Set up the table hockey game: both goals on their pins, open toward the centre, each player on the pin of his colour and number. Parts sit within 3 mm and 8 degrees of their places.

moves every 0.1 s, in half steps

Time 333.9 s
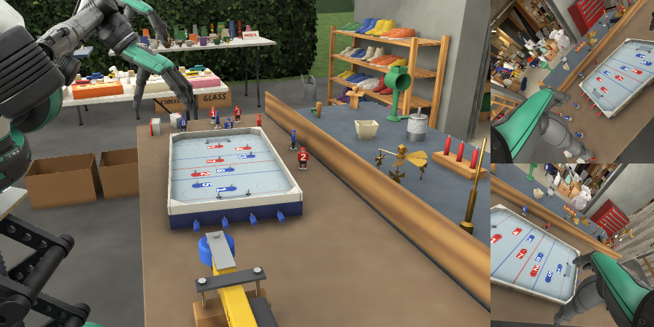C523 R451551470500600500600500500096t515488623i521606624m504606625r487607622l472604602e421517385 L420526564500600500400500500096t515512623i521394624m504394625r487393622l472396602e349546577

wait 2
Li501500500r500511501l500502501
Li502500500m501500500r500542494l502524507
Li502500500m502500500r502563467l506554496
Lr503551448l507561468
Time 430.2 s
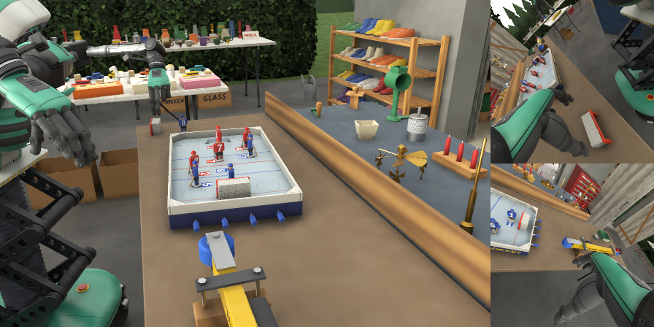C523 R418555410500600500594500466096t515488623i521606624m504606625r487607622l472604602e324546392 L414588604501600499484501599090t515506624i523400625m507401625r490460566l478461560e333545649

L484514514502504502500
L493514507
L498510502
L500504500
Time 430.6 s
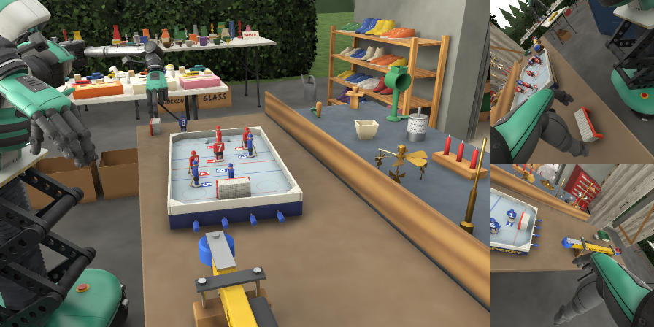C523 R418555410500600500594500466096t515488623i521606624m504606625r487607622l472604602e324546392 L412591606500600500485500599090t515506624i523400625m507401625r490460566l478461560e331545648

hold
hold
L500506498
L498514498
L498522498500502500500
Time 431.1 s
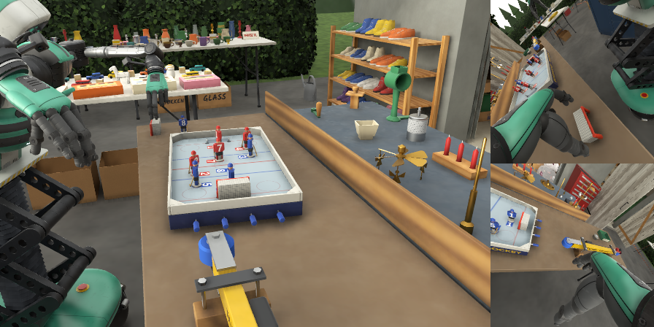C523 R418555410500600500594500466096t515488623i521606624m504606625r487607622l472604602e324546392 L412593606500600500485500599090t515506624i523400625m507401625r490460566l478461560e331545648

L498530498
L498534498
L498534500t500497500i500502500m500503500
L500528500t500492500i500508500m500508500
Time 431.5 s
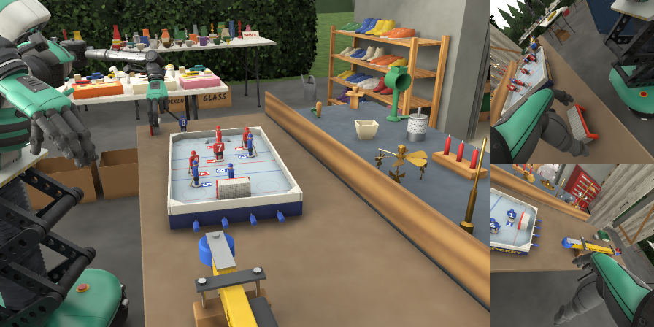C523 R418555410500600500594500466096t515488623i521606624m504606625r487607622l472604602e324546392 L412600605500600500486500599089t515505624i523401626m507401625r490460566l478461560e331545648

L500520500t500488500i500511500m500512500
L500512500t500489500i500511500m500512500
L500506500t500489500i500511500m500512500
Lt500501500i500506500m499500500
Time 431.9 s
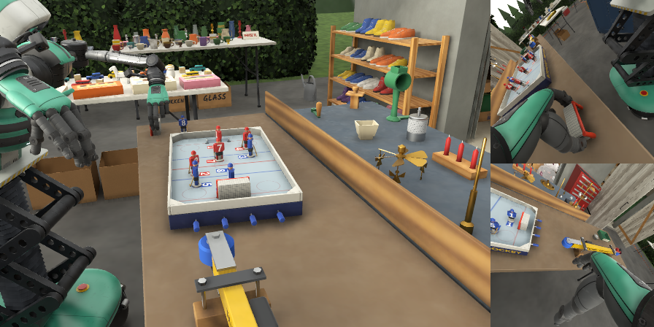C523 R418555410500600500594500466096t515488623i521606624m504606625r487607622l472604602e324546392 L412603605500600500486500599067t515495624i523413626m507413625r490460566l478461560e332545648

Lt500493500i500501500m499502500r500500499
Lt501483499i500503500m499505499r500500497l500500497
Lt501476498i500506500m500509498l501500497
Lt501479499i499508500r500500497
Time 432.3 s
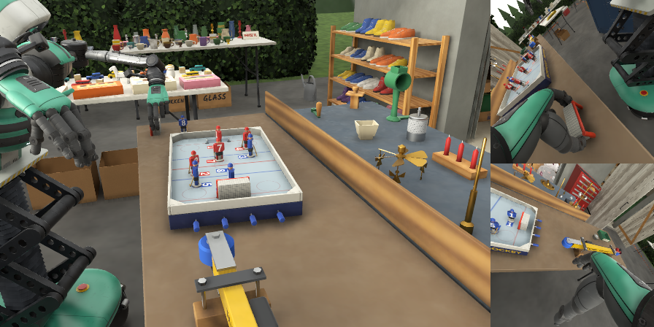C523 R418555410500600500594500466096t515488623i521606624m504606625r487607622l472604602e324546392 L412603605500600500486500599065t515493624i524412625m506413625r490460564l479460557e332545648

Lt501478498i499512499m500513498r500500497l501499498
Lt501479498l501500498
Lr500500497l500500498
Li500511500r500500497l500500498
L500498500
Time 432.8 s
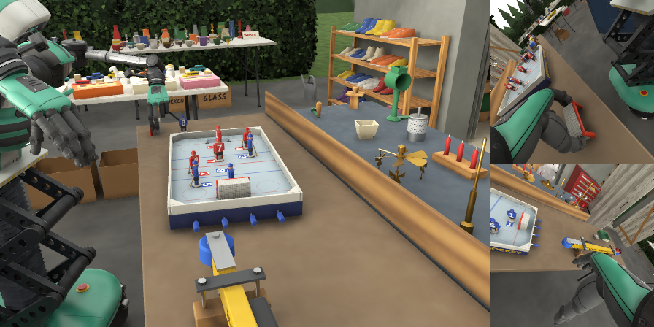C523 R418555410500600500594500466096t515488623i521606624m504606625r487607622l472604602e324546392 L412603605500600500486500599065t515493624i524413625m506413625r490460559l479460554e332545648

L500488500t501478498i499510500r500499498l500499498
L502472498498498500500
L509458491498488500500
L521450481500476500500r499499499l500499498
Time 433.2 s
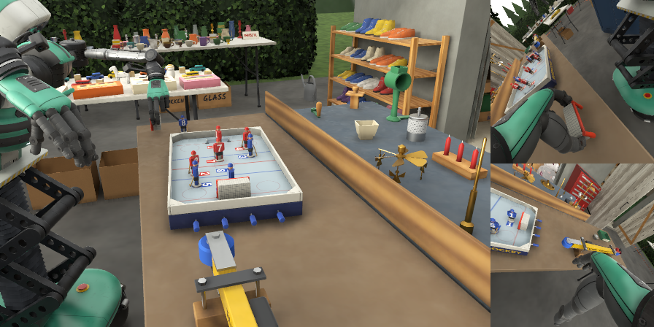C523 R418555410500600500594500466096t515488623i521606624m504606625r487607622l472604602e324546392 L413596604500600499480501598065t515493624i523413625m506413625r490459558l479459552e331544648

L537452465500464500500
L549458452500456500500
L558466446500452500500r500499499
L561472442500452500500
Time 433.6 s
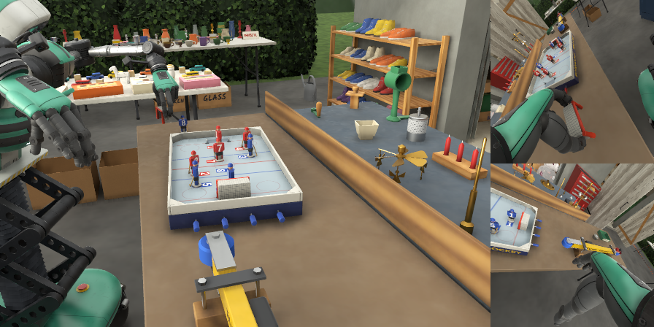C523 R418555410500600500594500466096t515488623i521606624m504606625r487607622l472604602e324546392 L424588594499600500450500587065t515493624i523413625m506413625r490458556l478458551e337544649

L563478440500450500500
L563484440500450498500
L563486440500450498500
L563488440500450498500
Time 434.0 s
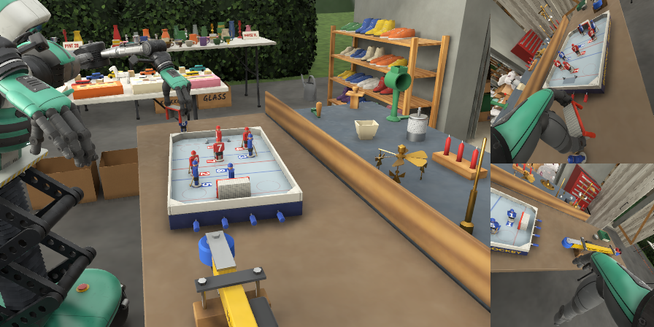C523 R418555410500600500594500466096t515488623i521606624m504606625r487607622l472604602e324546392 L438584581499600500422500562065t515493624i523413625m506413625r490458556l478458551e351547648

L565490439500450498500e590512476
L567490439500452498500
L565490441502452500500
L565494441502450500500
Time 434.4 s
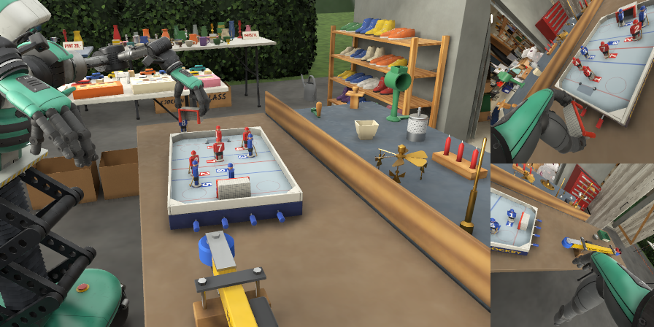C523 R418555410500600500594500466096t515488623i521606624m504606625r487607622l472604602e324546392 L452582568499600500405499530065t515493624i523413625m506413625r490458556l478458551e371549641

L565494441500450498500
L563494442500452498500
L556496449502456500500
L549500456502462500500
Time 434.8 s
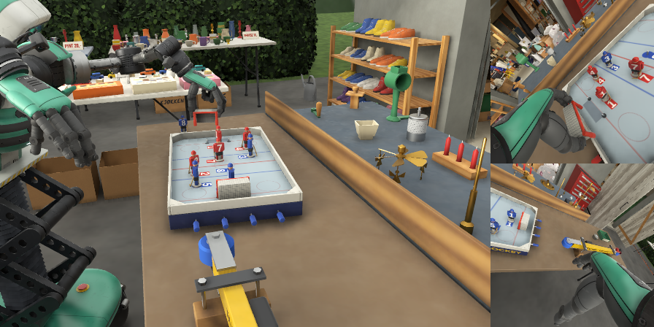C523 R418555410500600500594500466096t515488623i521606624m504606625r487607622l472604602e324546392 L465581556499600499400499497065t515493624i523413625m506413625r490458556l478458551e390550627

L540502463502472498500e549492442
L532504470502480498500e535492454
L521510479500488498500
L512516488
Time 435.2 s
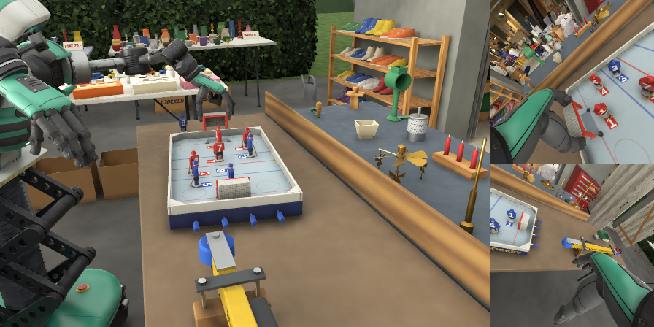C523 R418555410500600500594500466096t515488623i521606624m504606625r487607622l472604602e324546392 L471583550500600500401500484065t515493624i523413625m506413625r490458556l478458551e398549617

L507514497500500500500
L502510500
hold
hold
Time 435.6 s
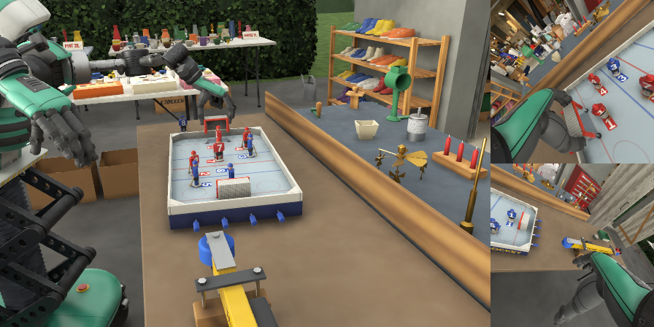C523 R418555410500600500594500466096t515488623i521606624m504606625r487607622l472604602e324546392 L472584550500600500401500484065t515493624i523413625m506413625r490458556l478458551e399550617

hold
L500504500
L500510500500498500500
L500514498
L500514498
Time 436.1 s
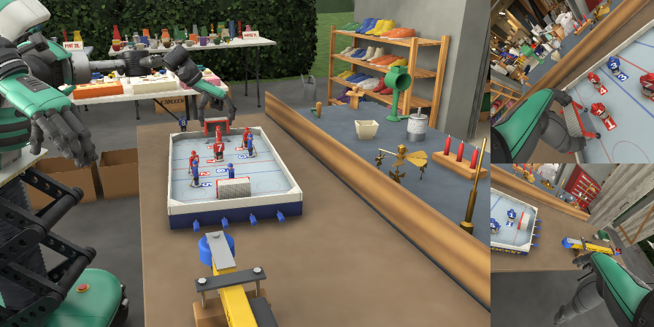C523 R418555410500600500594500466096t515488623i521606624m504606625r487607622l472604602e324546392 L472586550500600500401500483065t515493624i523413625m506413625r490458556l478458551e399551616

L500514500
L500514500t500478498r500499499
L500514500
L500514500
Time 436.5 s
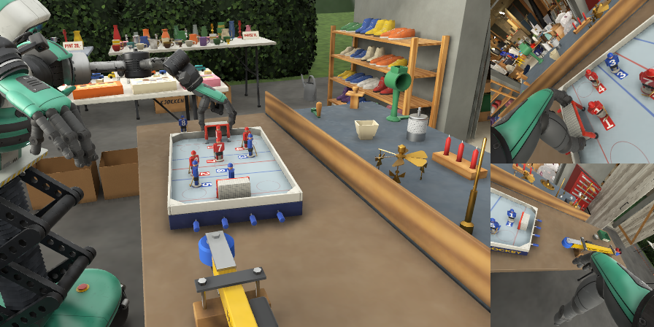C523 R418555410500600500594500466096t515488623i521606624m504606625r487607622l472604602e324546392 L472590550500600500401500483065t515493624i523413625m506413625r490457556l478458551e399552616

L498514500
L498514500
L500512500
L500508500
